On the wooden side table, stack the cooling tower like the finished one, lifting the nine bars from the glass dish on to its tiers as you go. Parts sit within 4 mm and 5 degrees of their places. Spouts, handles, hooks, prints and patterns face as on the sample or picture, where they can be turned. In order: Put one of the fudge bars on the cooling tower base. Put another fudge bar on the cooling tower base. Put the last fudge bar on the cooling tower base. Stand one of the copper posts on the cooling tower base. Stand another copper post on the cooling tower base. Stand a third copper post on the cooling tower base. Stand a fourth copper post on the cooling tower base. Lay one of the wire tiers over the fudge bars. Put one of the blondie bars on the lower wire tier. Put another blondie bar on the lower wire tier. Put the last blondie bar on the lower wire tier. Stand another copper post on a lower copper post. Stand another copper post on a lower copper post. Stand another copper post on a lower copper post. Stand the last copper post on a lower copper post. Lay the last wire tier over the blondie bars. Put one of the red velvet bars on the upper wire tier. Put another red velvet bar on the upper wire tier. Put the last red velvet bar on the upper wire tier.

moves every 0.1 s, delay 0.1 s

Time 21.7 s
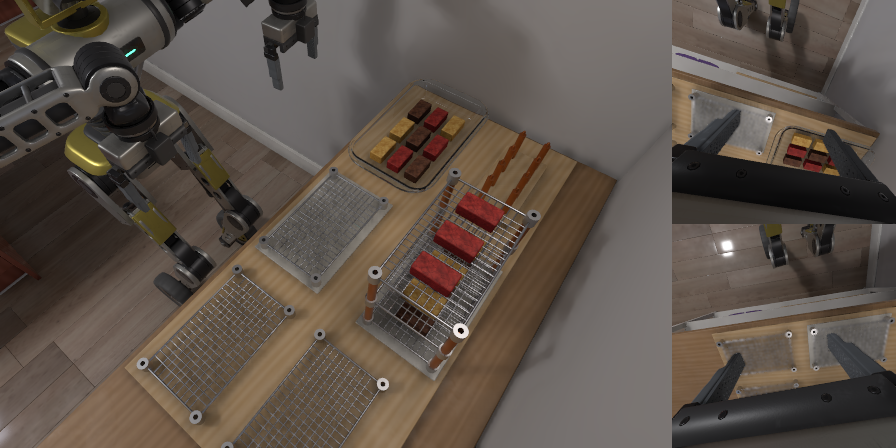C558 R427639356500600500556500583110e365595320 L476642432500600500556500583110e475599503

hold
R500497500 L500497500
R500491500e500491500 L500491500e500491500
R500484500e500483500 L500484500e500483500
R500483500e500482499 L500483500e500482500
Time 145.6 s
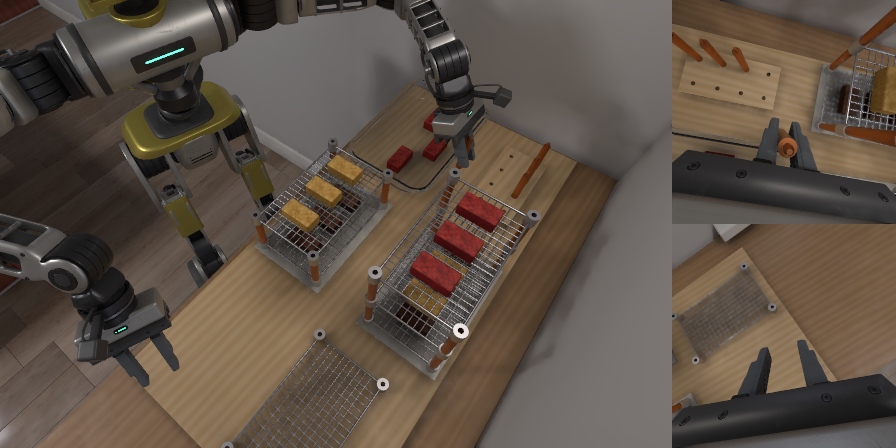C558 R429665285525587456413500451036e347602327 L559665390533590473437500422015e529620476

L449494490
L451493483501499500500
L453493476e506496471
L456493472e504495465
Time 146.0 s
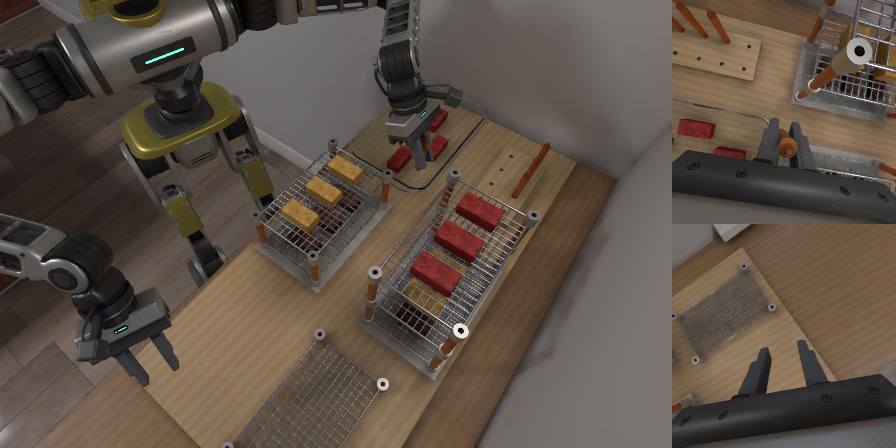C558 R429665284525587456413500451036e347602327 L537662384534590474438501422015e530619469

L458494469e503496460
L460494466e501497456
L462493464e497496451
L463493463e494495452
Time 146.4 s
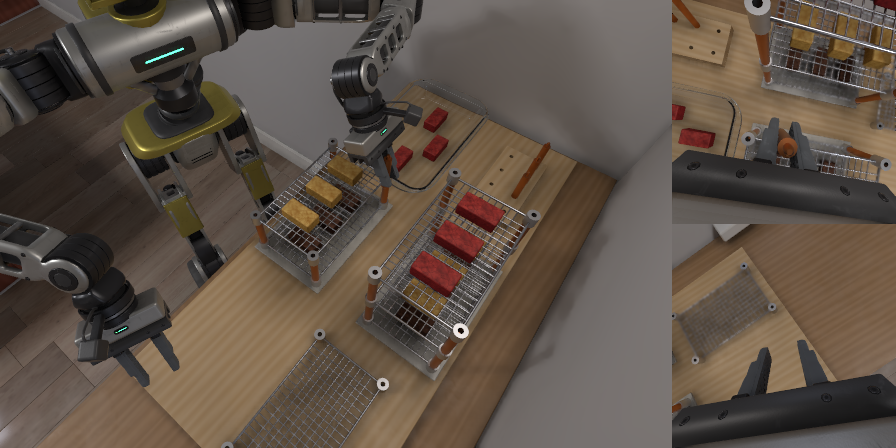C558 R429665285525587456413500451036e347602327 L519660369534590474438501422015e530617449

L464493462e489493450
L465494462
L465493461
L465494462
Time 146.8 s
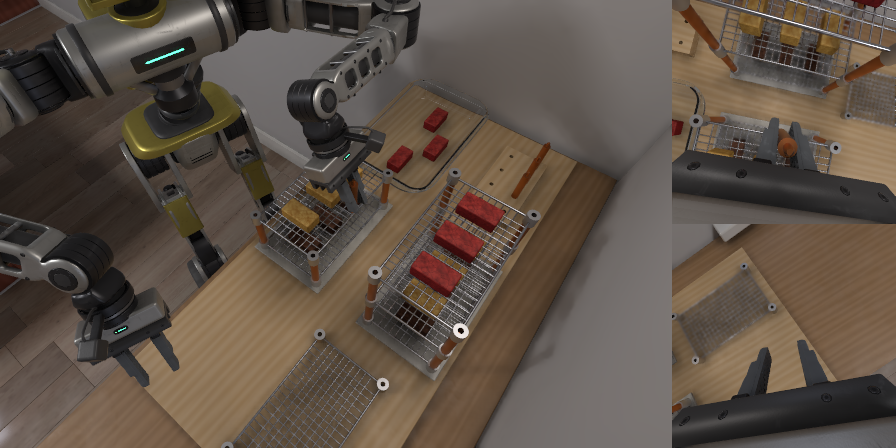C558 R429665284525587456413500451036e347602327 L503657352534591474438501422015e523614427

L465499463
L468506465
L477515475
L488520487
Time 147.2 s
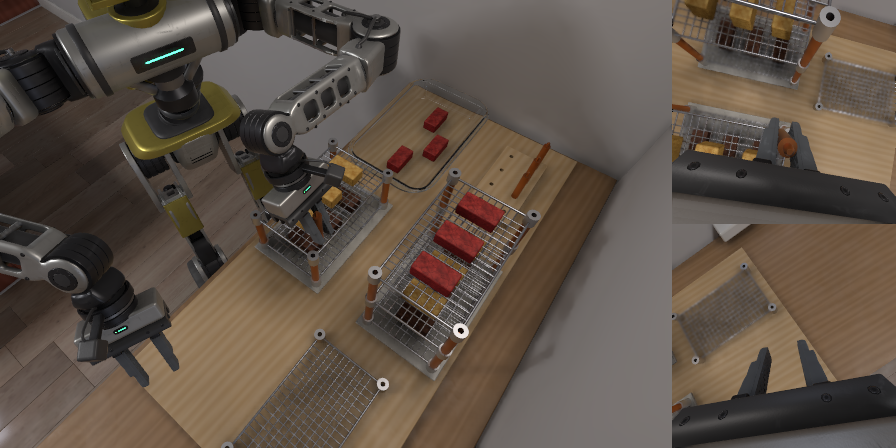C558 R429665284525587456413500451036e347602327 L489659338534591474438501422015e513615411

L496514496
L499505499500499501500
hold
L500499500500500500500
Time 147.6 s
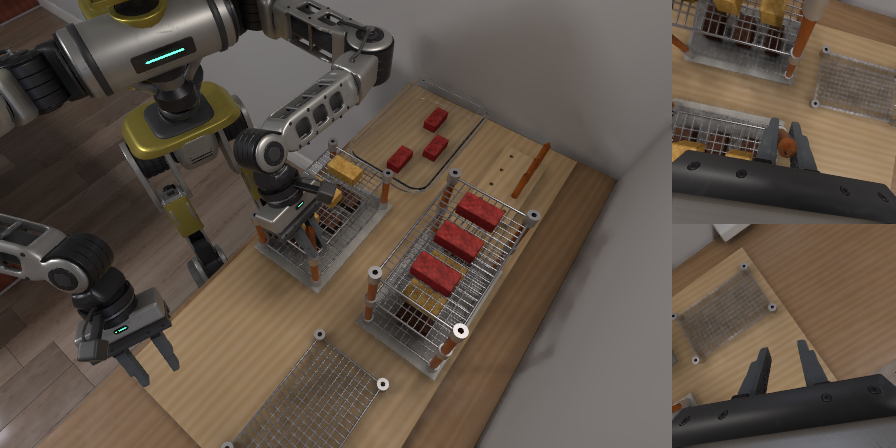C558 R429665284525587456413500451036e347602327 L488663337533591474438500421015e512617410

hold
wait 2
L501499501
hold
L500500500
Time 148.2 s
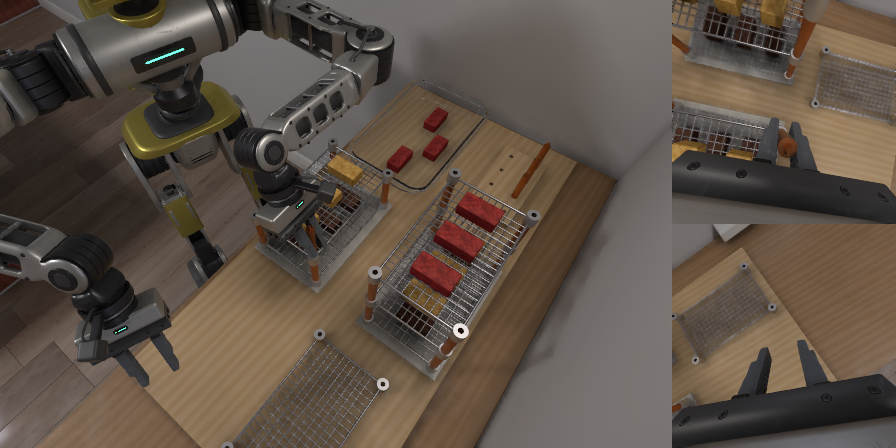C558 R429665284525587456413500451036e347602327 L488663337533591474438500421015e512617410

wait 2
L499501500
L498503500
L498504500
L499505500
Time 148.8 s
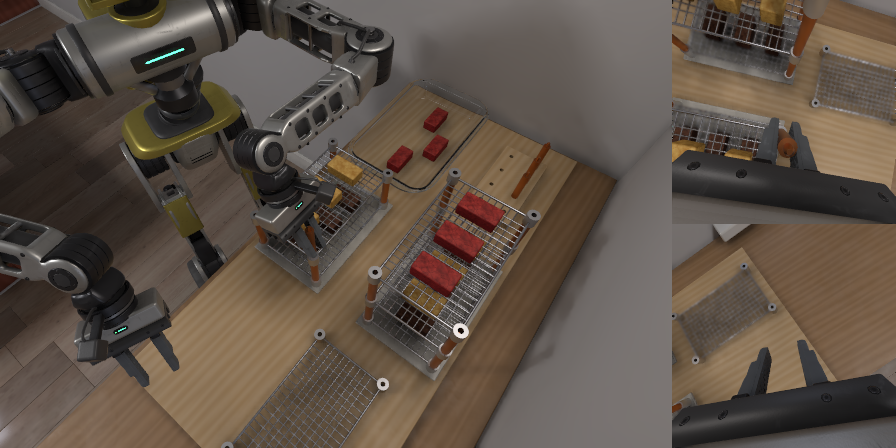C558 R429665284525587456413500451036e347602327 L488664337533591474438500421015e512618410

L500505500
L500505500
L500505500499500500500
L500506500
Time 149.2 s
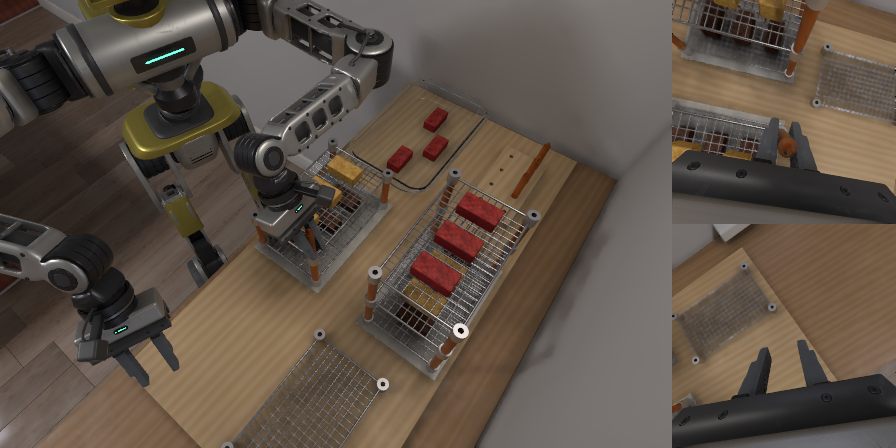C558 R429665284525587456413500451036e347602327 L488666337534590474438500421015e512619410

L500505501
hold
L500501500500500500521
hold
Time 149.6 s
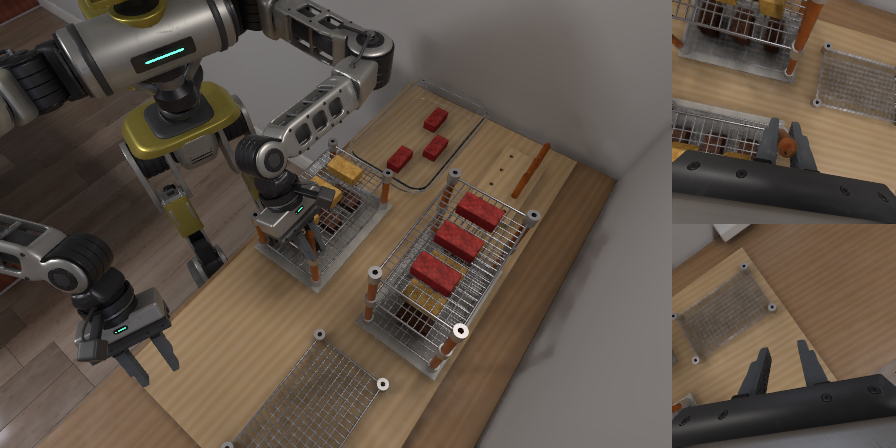C558 R429665285525587456413500451036e347602327 L488667337534590473438500421019e512619410

hold
hold
hold
hold
L492493506
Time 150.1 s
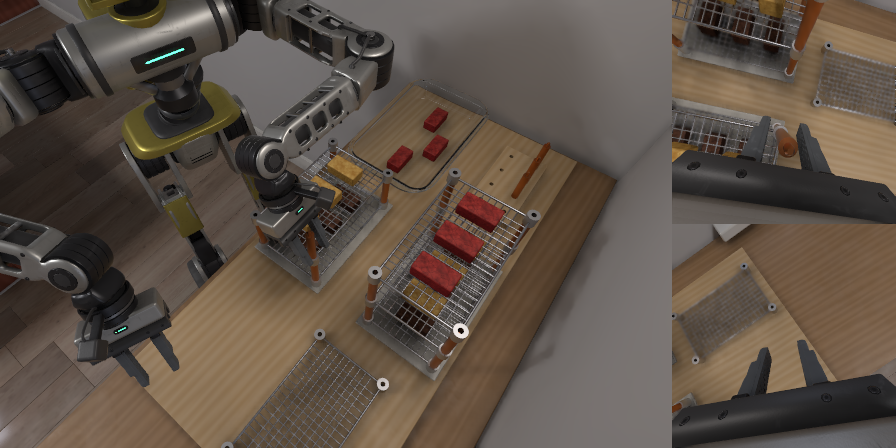C558 R429665284525587456413500451036e347602327 L488667337534590473438500421036e512619410

L484485513
L481476519
L484471524
L501480532
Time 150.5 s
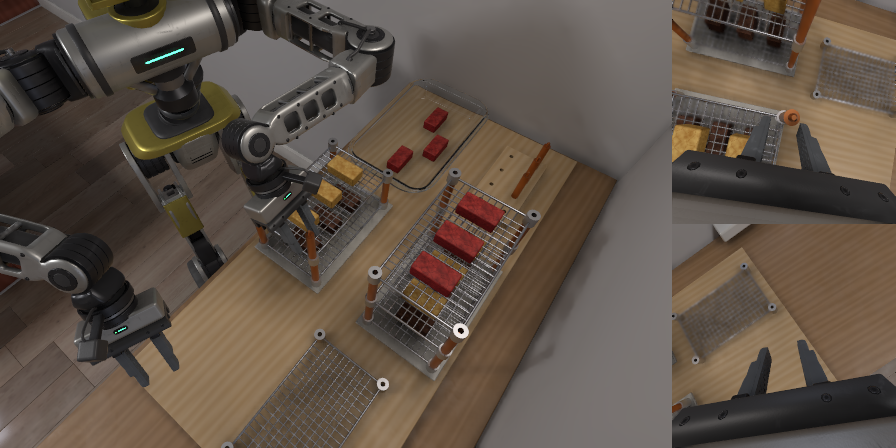C558 R429665284525587456413500451036e347602327 L481659344534590473438499421036e513615411

L520493538
L532502540500499499500
L534506539e524503545
L534508537500499499500e521503548
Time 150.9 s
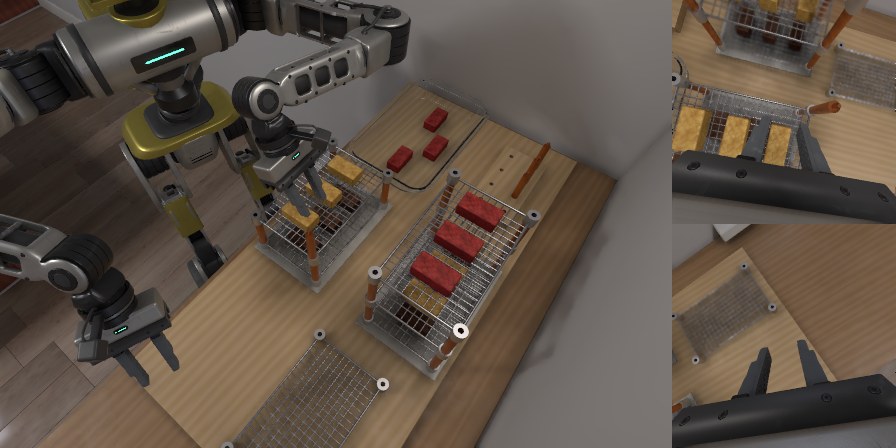C558 R429665285525587456413500451036e347602327 L491657360535590473439500421036e524615428

L535508537e517503551
L536508537
L536507535500499500500
L538508533500499499500
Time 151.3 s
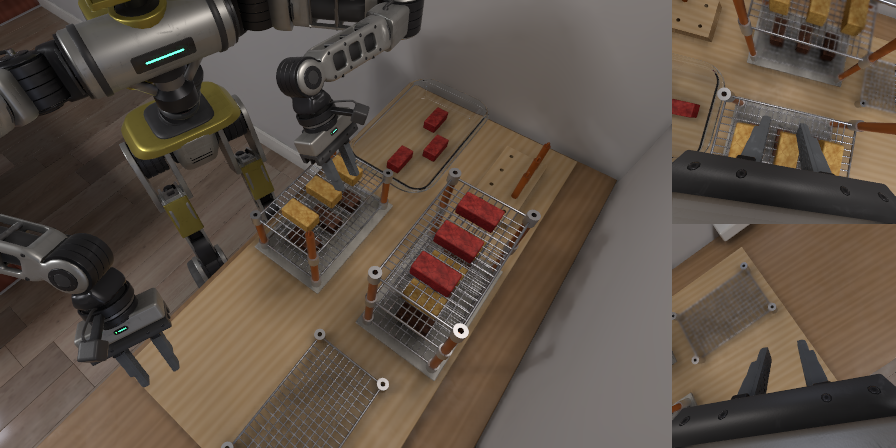C558 R429665285525587456413500451036e347602327 L506660376535589473439500421036e530617452

L540509531500499499500
L543508527500499499500
L544508523500499499500
L546508519499499499500
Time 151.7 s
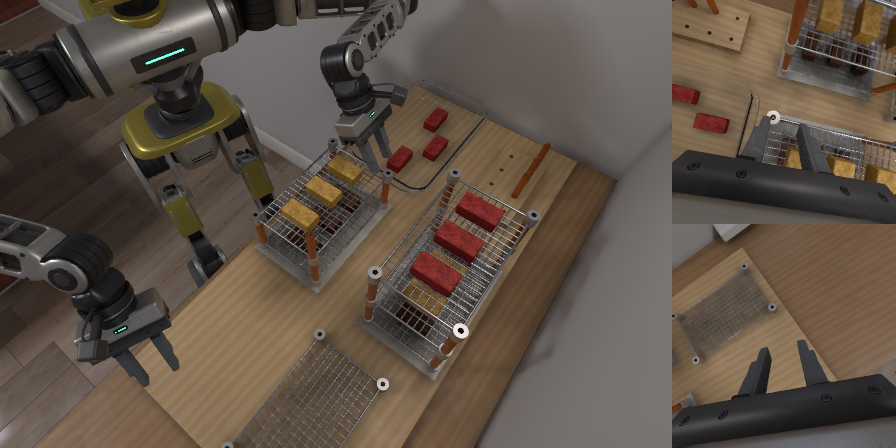C558 R429665285525587456413500451036e347602327 L525664389537589473440500420036e529620474

L548509516
L550508513500499499500
L550508509500499499500
L550507505499499499500e500498503
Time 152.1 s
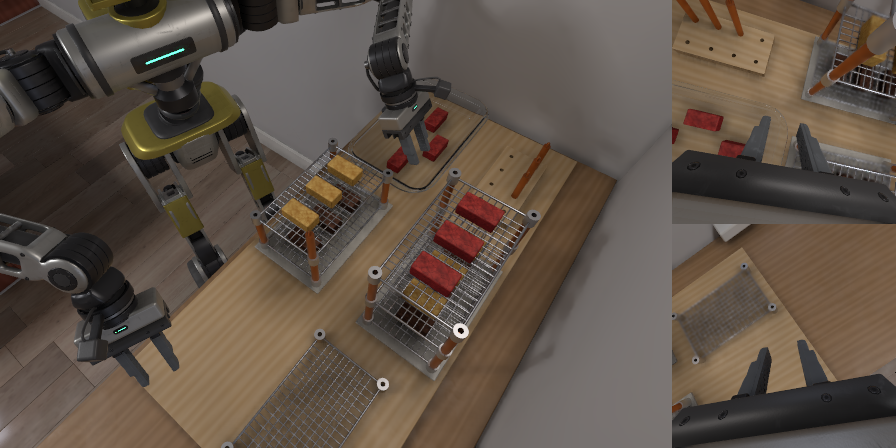C558 R429665285525587456413500451036e347602327 L544667395538588473441500419036e527620482

L550507502
L551507499
L550508496500499499500
L550507495499499498500
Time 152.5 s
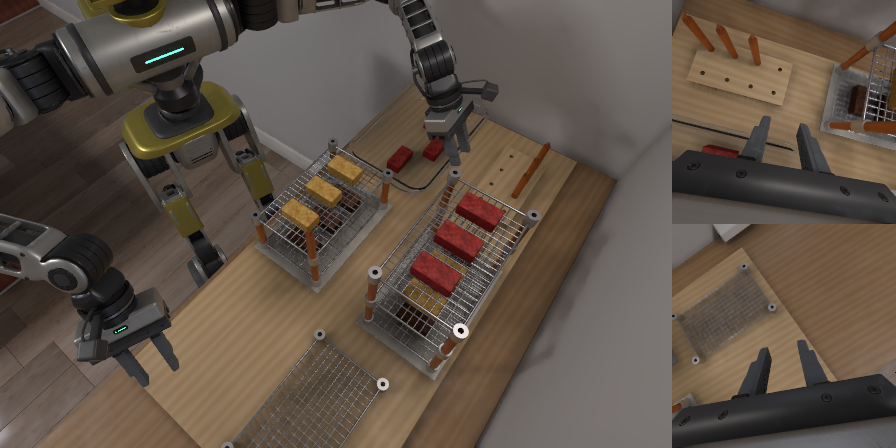C558 R429665285525587456413500451036e347602327 L570671396539588472442500418036e528621479

L550507495
L550507495
L549507495499499499500
L541506495
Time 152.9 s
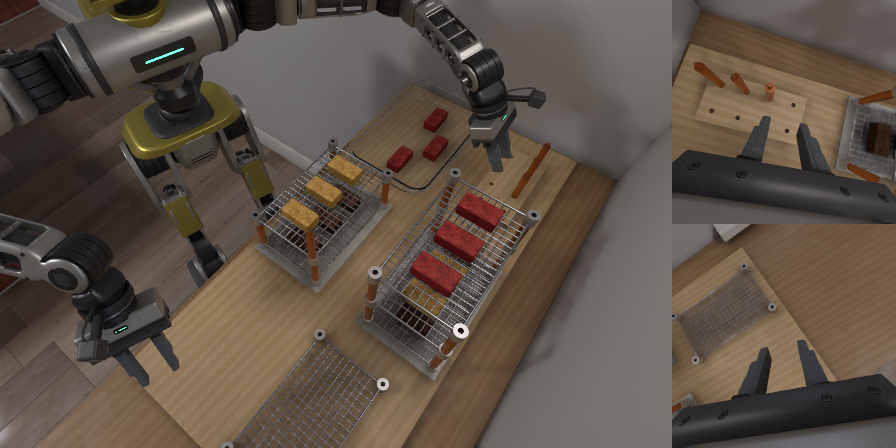C558 R429665285525587456413500451036e347602327 L592674394540587472443500418036e530623467

L531505496
L516502497500500499500
L504500498
hold
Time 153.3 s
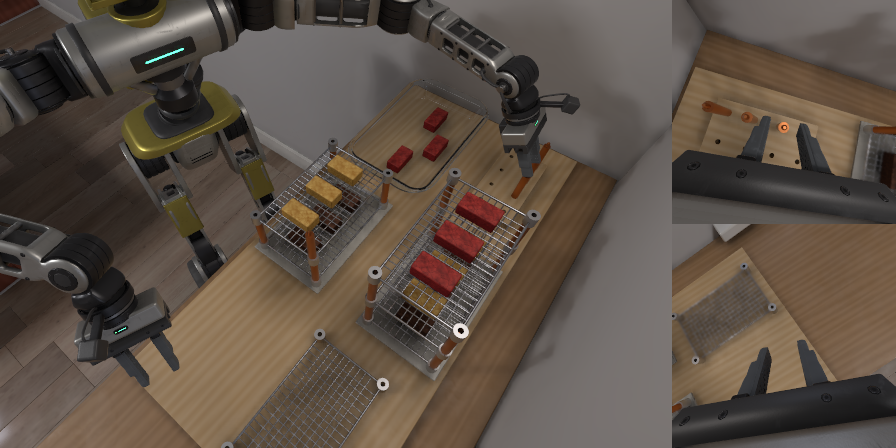C558 R429665284525587456413500451036e347602327 L603676393541587472443500418036e530624460

L500500499
hold
L500502499
L501509499
